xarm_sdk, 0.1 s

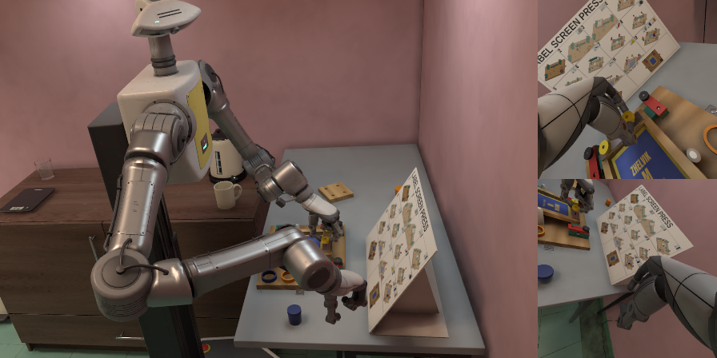R 464 -442 151, 0 0 -100, 74 67 0, 17, tips 16 27 122, 17 75 123, 7 47 80, -11 43 71. L 448 -68 92, 0 0 -100, -93 36 0, 9, tips 17 -33 122, 18 -69 123, 7 -48 68, -11 -47 60. Base. Camera 399 -1259 922, -7 89 -45, 99 3 -11
right.set_servo_cartesian([464.5, -442.2, 151.1, -179.9, 0.2, 132.3])
right.set_gripper_position(141)
right.move_thumb(15.9, 27.4, 121.8)
right.move_index(17.3, 74.6, 123.2)
right.move_middle(6.9, 46.9, 79.9)
right.move_ring(-10.7, 43.4, 71.2)
left.set_servo_cartesian([448.4, -67.8, 91.6, 180.0, 0.2, -111.3])
left.set_gripper_position(74)
left.move_thumb(16.9, -33.4, 121.8)
left.move_index(18.1, -68.9, 123.1)
left.move_middle(6.8, -48.4, 67.7)
left.move_ring(-10.7, -46.8, 60.3)
base.move(0.0, 0.0, 0.0)

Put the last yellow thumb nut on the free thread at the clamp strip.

right.set_servo_cartesian([464.7, -441.4, 151.3, -179.9, 0.2, 132.3])
right.move_thumb(16.5, 28.0, 121.8)
right.move_index(16.9, 74.6, 123.2)
right.move_middle(6.9, 46.9, 80.0)
right.move_ring(-10.7, 43.4, 70.8)
left.set_servo_cartesian([449.3, -67.2, 89.1, 180.0, 0.0, -111.3])
left.set_gripper_position(0)
left.move_thumb(16.7, -40.1, 119.8)
left.move_index(19.0, -61.9, 120.6)
left.move_middle(6.8, -47.6, 68.3)
left.move_ring(-10.6, -46.1, 60.6)
base.move(0.1, 0.0, 0.0)
